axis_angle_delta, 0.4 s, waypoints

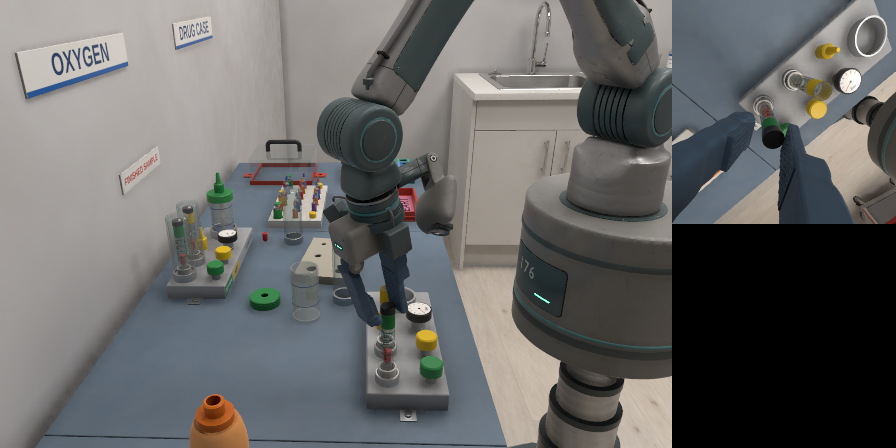R 496 159 155, -22 -7 -97, -93 -28 23, 30. Base. Camera 722 763 549, -22 -89 -40, -97 24 -2

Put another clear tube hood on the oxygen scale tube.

position: -0.3 -0.1 0.2; rotation: 0.43 -0.90 -0.06 0.1
base: 0.0 0.0 0.0
